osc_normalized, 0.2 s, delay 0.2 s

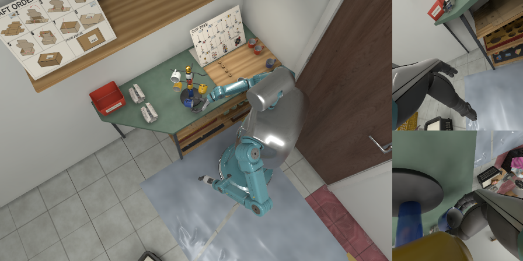R 530 -58 858, 95 26 -16, -29 63 -72, 62, tips 15 8 125, 24 85 125, 7 84 125. L 189 360 734, 0 0 -100, -100 0 0, 96, tips 15 12 123, 21 -106 124, 4 -106 125. Base. Camera 57 673 2586, 19 -31 -93, -89 -46 -3

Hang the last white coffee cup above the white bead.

[-0.124, -0.031, 0.022, 0.000, 0.000, 0.000, -0.47, 0.000, 0.000, 0.000, 0.000, 0.000, 0.000, 0.000, 0.000, 0.000, 0.000, 0.000, 0.000, 0.000, 0.000, 0.000, -1.00, 0.000, 0.000, 0.000, 0.000, 0.000, 0.000, 0.000, 0.000, 0.000, 0.000, 0.000, 0.000]
